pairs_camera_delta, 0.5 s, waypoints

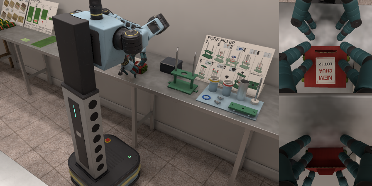R -51 -141 1727, 31 43 85, -84 -30 46, 49, tips 19 -33 131, 19 33 131, -19 33 131, -19 -33 131. L -19 -205 1741, -22 95 22, -84 -30 45, 49, tips 19 33 131, 19 -33 131, -19 -33 131, -19 33 131. Base. Camera 1639, 0 -83 -55

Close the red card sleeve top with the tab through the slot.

R: position x=-8 y=-2 z=-16 grip=+1 thumb thumb_x=+0 thumb_y=+0 thumb_z=+0 index index_x=+0 index_y=+0 index_z=+0 ring ring_x=+0 ring_y=+0 ring_z=+0 | L: position x=+0 y=-1 z=+1 rotation rx=-0.1 ry=-0.1 rz=+0.1 grip=+1 thumb thumb_x=+0 thumb_y=+0 thumb_z=+0 index index_x=+0 index_y=-1 index_z=+0 middle middle_x=+0 middle_y=-1 middle_z=+1 ring ring_x=+0 ring_y=+0 ring_z=+1 | base forward=+0 left=+0 turn_left=+0.0
